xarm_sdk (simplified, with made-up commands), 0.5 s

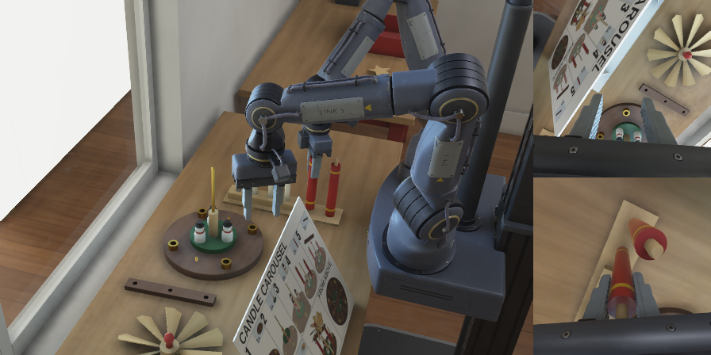R 352 -81 901, 0 0 -100, -50 87 0, 24. L 363 359 1087, 0 0 -100, 87 50 0, 44. Base. Camera 98 1337 1873, 21 -79 -57, -96 -29 4
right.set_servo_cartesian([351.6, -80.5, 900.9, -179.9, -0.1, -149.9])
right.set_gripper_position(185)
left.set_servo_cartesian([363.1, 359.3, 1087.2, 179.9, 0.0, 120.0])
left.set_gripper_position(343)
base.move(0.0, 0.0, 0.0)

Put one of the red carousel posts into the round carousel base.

right.set_servo_cartesian([407.1, -35.0, 956.7, -179.9, -0.2, -136.5])
right.set_gripper_position(4)
left.set_servo_cartesian([362.9, 359.2, 1087.4, 179.9, 0.0, 120.0])
base.move(0.0, -0.1, 0.0)
